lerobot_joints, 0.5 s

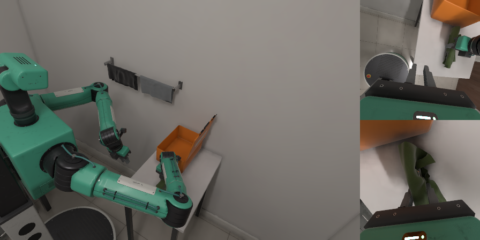R joints 72 64 -97 110 74 -70 42, 499 -347 15, 0 2 -100, 12 -99 -2, 33. L joints 87 -7 -94 113 -112 90 -47, 360 -174 174, 28 -11 -95, 19 -97 17, 20. Torso joints 653. Base. Camera -91 -816 1063, 65 46 -61, 64 -76 10
{"right_j1.pos": 72.0, "right_j2.pos": 63.9, "right_j3.pos": -97.2, "right_j4.pos": 110.1, "right_j5.pos": 74.4, "right_j6.pos": -70.3, "right_j7.pos": 42.1, "right_grip.pos": 30, "left_j1.pos": 87.3, "left_j2.pos": -6.9, "left_j3.pos": -94.3, "left_j4.pos": 112.7, "left_j5.pos": -111.6, "left_j6.pos": 89.9, "left_j7.pos": -47.4, "left_grip.pos": 18, "t1.pos": 652.6, "forward.pos": 0.0, "left.pos": 0.0, "turn_left.pos": 0.0}

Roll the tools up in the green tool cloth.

{"right_j1.pos": 72.1, "right_j2.pos": 63.8, "right_j3.pos": -97.2, "right_j4.pos": 110.1, "right_j5.pos": 74.1, "right_j6.pos": -70.5, "right_j7.pos": 42.4, "right_grip.pos": 22, "left_j1.pos": 87.3, "left_j2.pos": -6.9, "left_j3.pos": -94.3, "left_j4.pos": 112.7, "left_j5.pos": -111.6, "left_j6.pos": 89.9, "left_j7.pos": -47.4, "left_grip.pos": 18, "t1.pos": 652.5, "forward.pos": 0.1, "left.pos": 0.2, "turn_left.pos": 0.0}
